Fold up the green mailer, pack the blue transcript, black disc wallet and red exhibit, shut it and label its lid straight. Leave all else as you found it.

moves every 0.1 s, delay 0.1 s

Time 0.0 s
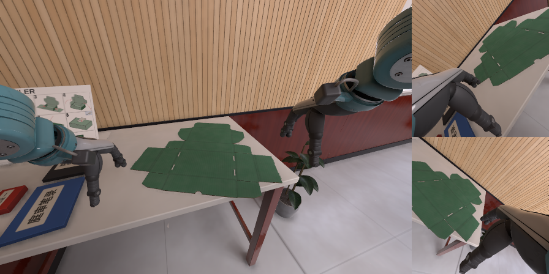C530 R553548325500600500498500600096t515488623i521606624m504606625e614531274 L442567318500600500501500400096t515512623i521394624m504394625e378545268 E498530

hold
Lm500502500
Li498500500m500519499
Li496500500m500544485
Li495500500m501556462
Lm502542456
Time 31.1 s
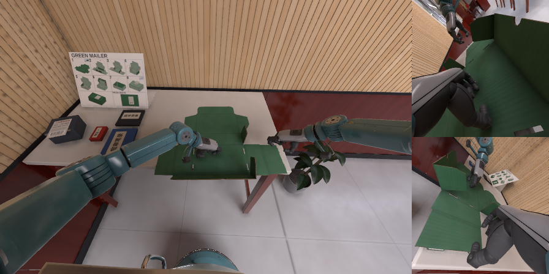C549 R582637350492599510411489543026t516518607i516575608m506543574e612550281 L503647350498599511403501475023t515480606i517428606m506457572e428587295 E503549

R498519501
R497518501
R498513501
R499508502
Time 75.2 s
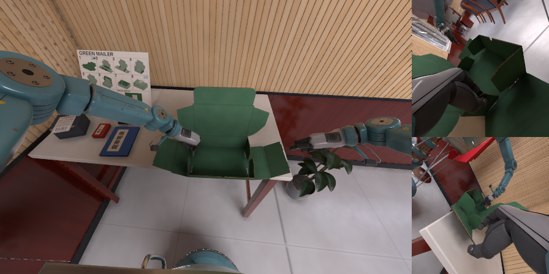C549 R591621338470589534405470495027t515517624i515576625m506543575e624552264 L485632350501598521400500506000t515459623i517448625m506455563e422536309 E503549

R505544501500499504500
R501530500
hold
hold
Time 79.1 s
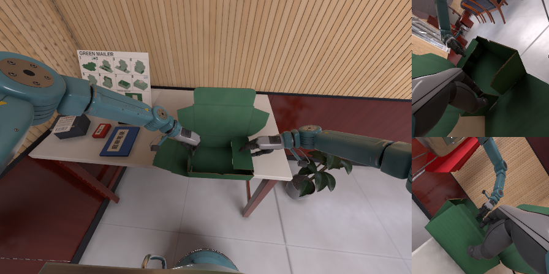C549 R543628341449584518414448496039t515511624i515585625m506544574e608563281 L485633350501598521400500506000t515459623i517448625m506455563e422537309 E503549

R499502500500500499500i500502501
hold
R500501500i501499501
Ri501497500
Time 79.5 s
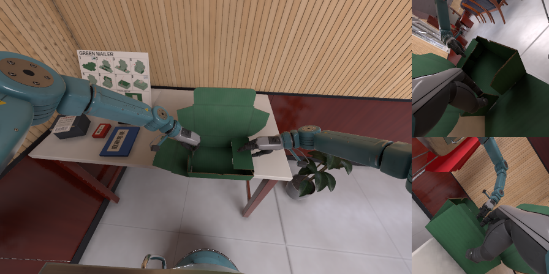C549 R543629341449584518414449496042t515509624i514588626m506544574e608563281 L485633350501598521400500506000t515459623i517448625m506455563e422537309 E503549

hold
Ri501496500
hold
Ri501496500
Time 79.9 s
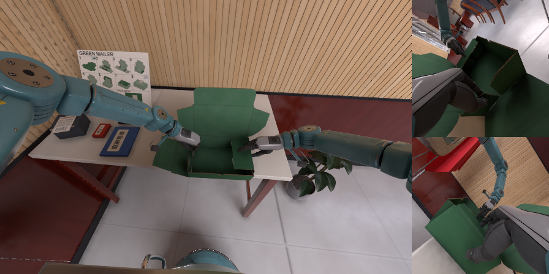C549 R543629341449584518414449496041t515509624i515587625m506544574e608563281 L485633350501598521400500506000t515459623i517448625m506455563e422537309 E503549

Ri501495500
hold
hold
Ri501495500
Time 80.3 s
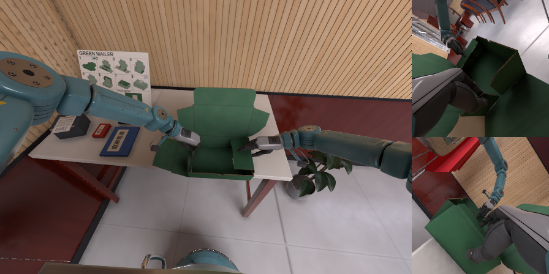C549 R543628341449584518414449496041t515509624i515586625m506544574e608563281 L485633350501598521400500506000t515459623i517448625m506455563e422537309 E503549

hold
hold
Ri501495500
Ri501494501
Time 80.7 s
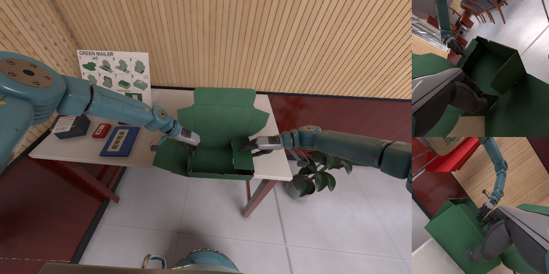C549 R543628341449584518414449496041t515509624i515585625m506544574e608563281 L485633350502598521400500506000t515459623i517448625m506455563e422537309 E503549

R499503499500500500500
R496505496500500501500
R496509495500500501500 Lt507475488
R497513496
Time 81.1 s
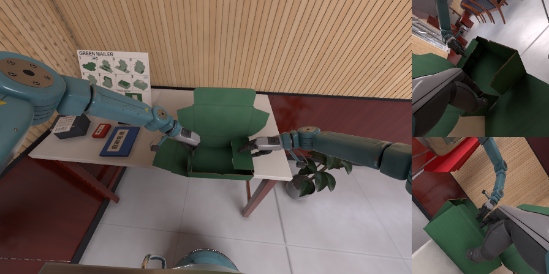C549 R541629341447583519415447496040t515509624i514584626m506544574e608564280 L485633350501598521400500506000t515459623i517448625m506455563e422537309 E503549

R498516497
R499519497499500499500i503494500
R500520497499500497500t500501500i502498500
R500519497499500494500t501507500i502492500m500500499
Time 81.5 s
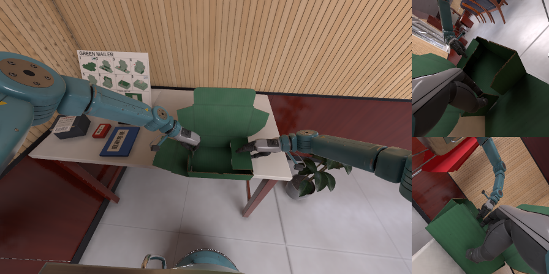C549 R541631341445582519417445497043t515509624i513588625m506545573e607567281 L485633350501598521400500506000t515459623i517448625m506455563e422537310 E503549

R501519497499500492500m500499498
R501519497499500492500i502490501
R501519497498500492500e498497504
R500519498498501492500e497496505
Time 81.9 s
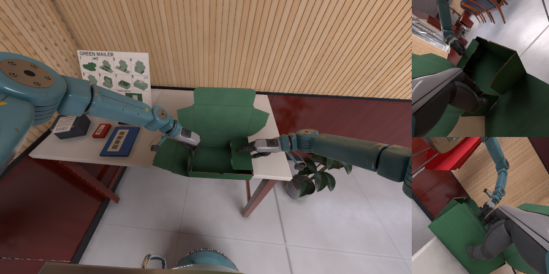C549 R542631341450584519414449497038t515515624i512593624m506545571e608564281 L485632350501598521400500506000t515459623i517448625m506455563e422537310 E503549

R500519498498501491500m500499500
R500519498499501490500
R500519499499501490500
hold
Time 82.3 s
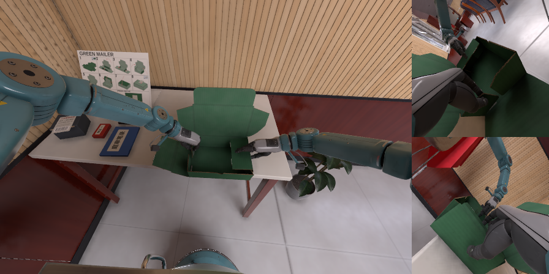C549 R542631341454587520411454498039t516516624i511596623m506544571e609562281 L485633350501598521400500506000t515459623i517448625m506455563e422537310 E503549

R499519499
R500501502500500500500 L500501502500500500500
hold
hold
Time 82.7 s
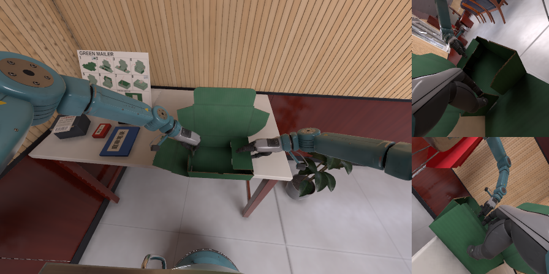C549 R542630340451585520413451498036t516516624i514590625m506544571e609562280 L485632350502598521400500506000t516459623i517448625m506455563e422536309 E503549

hold
hold
hold
R502508500499500496500 L500502500
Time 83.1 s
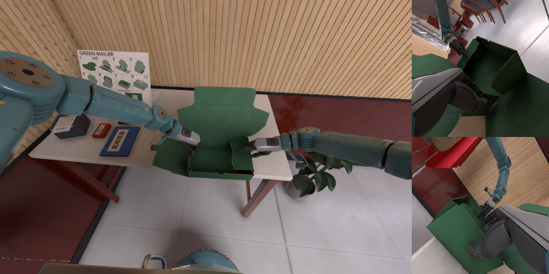C549 R542630341453586520412452498036t516516624i514590625m506544571e609562281 L485632350502598521400500506000t516459623i517448625m506455563e422537310 E503549

R503518498498501490500 L500503499t507466481i508533479
R504528496497502484500 L500504498t507465479i508535477
R504528496498502484500 L500504498t508464479
R503527498498501487500 Li508536477
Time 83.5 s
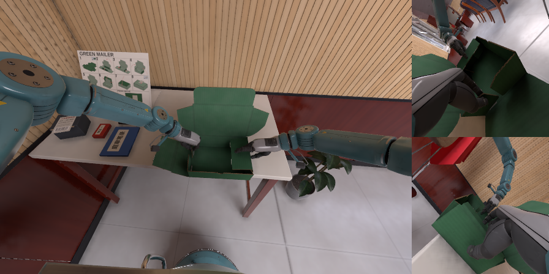C548 R543632341462590520408461500042t516516624i511602622m506544571e609558282 L485633351501597522400500506000t515459623i517448625m506455563e421537310 E503549

R501526498497501488500
R501525498497501487500
R501524498498500487500
R500524498497500488500i505476505
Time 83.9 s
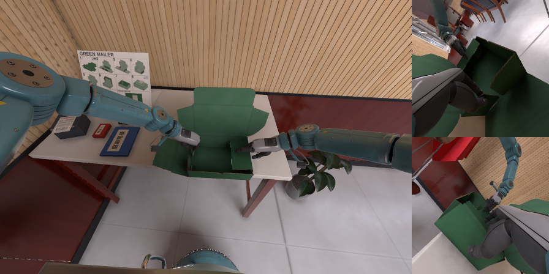C548 R544632341466592520406465501043t516516624i511605621m506544571e610557282 L485632351501597522400500506000t515459623i517448625m506455563e421537310 E503549

R500523498t500501500i505475505
R500523498497500488500t500502500i505474505m500500499
R500522498t500503500i505472505
R500522498498501489500t500504500i505471505
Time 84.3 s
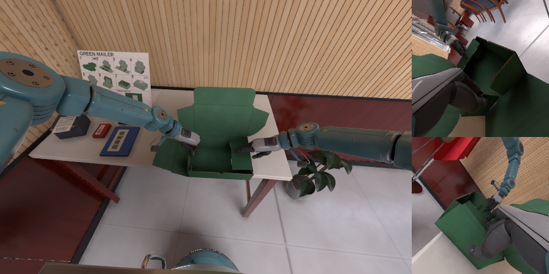C549 R544631340468593520406467501042t516517624i511605621m506544571e610556282 L485632350501597522400500506000t515459623i517449625m506455563e421537310 E503549

R500522498i505470504m500500499
Rt500504500i505470504
Rt500504499i505469503
Rt500505499i505468503m500500499
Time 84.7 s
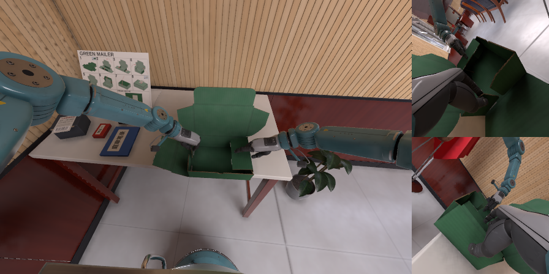C549 R544631340469593521405468502037t516521624i511603621m506544570e610555282 L485632350502597522400500506000t515459623i517449625m506455563e421537310 E503549

R501523499497500490500t500505499i505467503
R501524499497500491500t500505499i505466502
R501523498498499496500t500505499i505464502m500500499
R500522498498498503500t501505499i506463502
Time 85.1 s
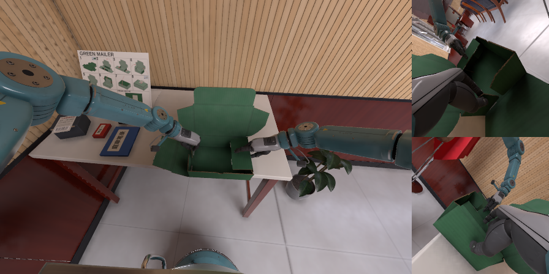C549 R543631340468592520406467501030t516527623i511601622m506544569e610555283 L485632350502597522400500506000t515459623i517449625m506455563e422537310 E503549

R499520498498497507500
R498517498499496508500t501498501i505472502
R497515498500496510500t500494501i504479502
R496513497500497511500t500495501i504482502m500500501
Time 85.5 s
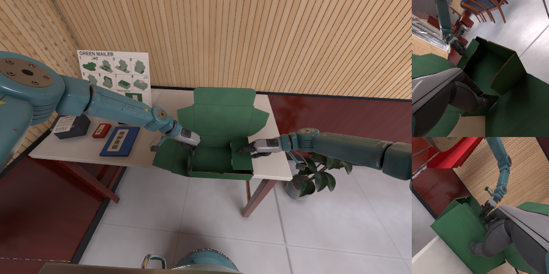C549 R542631340451585519413450498033t516522624i511595624m506544568e609563281 L485632350502598522400500506000t515459623i517449625m506455563e421537310 E503549

R497511497500498507500m500500502
R497511497
hold
hold
L500503499
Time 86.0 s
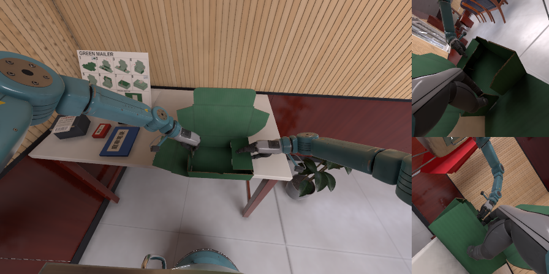C549 R542631340442580519419442496038t515515624i513591625m506544567e606568280 L485633350501598522400500506000t515459623i517449625m506455563e421537310 E503549

R497511497499499498500
R498511497499499496500
R498511497499500495500
Rm500500504
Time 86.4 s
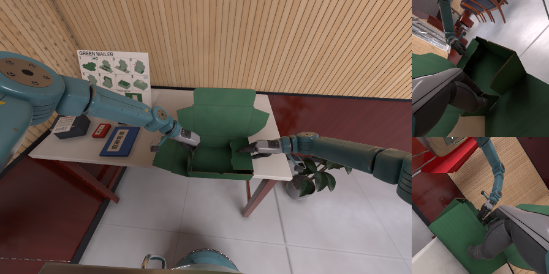C549 R542631340444581519417444496037t515515624i513592625m506544567e607567280 L485633350501598522400500506000t515459623i517449625m506455563e421537310 E503549

hold
hold
hold
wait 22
R500508498499499496500 Lt508466481i507532479
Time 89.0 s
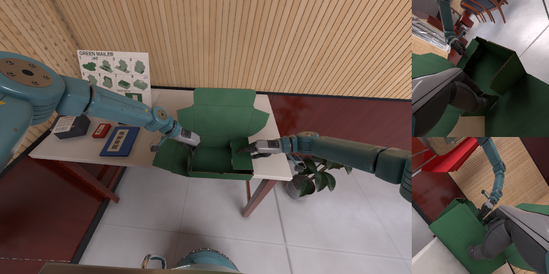C549 R542631340445581519417444497037t515515624i513592625m506543568e607567280 L485633350501598522400500506000t515459623i517449625m506455563e421537310 E503549

R501505498499499495500m500500503 Lt508468483i507531481
R502502499499499495500 L500503499t508470484i507529482
R503499499499500496500m500500501 L500504498t508471485i506528484
R504497500500500496500m500500499 L500505498t508472486i506527485
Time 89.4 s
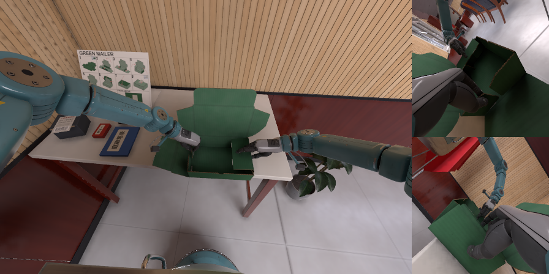C549 R542630340448583518415448497036t515516624i513590625m506543571e608565280 L485633350502598522400500506000t516460623i517449625m506455563e421537309 E503549

R505496500500500496500t500503500 L500504498t507472486
R504498500i502491500m500500498 L500503499i506526485
Rm500501498 Lt507473487
Rt500502500i501494500m500500497 Li506526486
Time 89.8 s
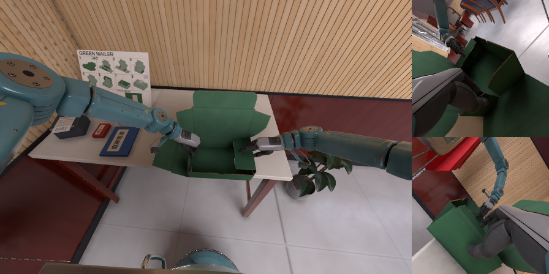C549 R543628340451585518413450497033t515517624i514585625m506543569e610562280 L485634349502598522400500506000t516460623i517448625m506455563e421537309 E503549

Rt501500500i501496500m500501498
Rt501499500m500500499
Rt501498500i501497500m500500501
Rt499498500m500500502
Rt499498500i501497500m500500503
R502502500500500499500t499495500i501498500m500500506
Rt500495500
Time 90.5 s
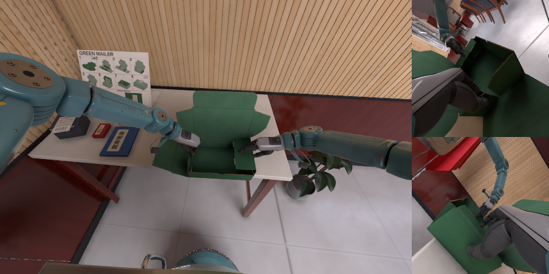C549 R543628340451585518413451497035t515514625i514586625m506544569e610562280 L485634349502598522400500506000t516460623i517448625m506455563e421537309 E503549

Rm500500504
R501502500t500498500
R498504499500499502500i501496501
R496506498500499503500
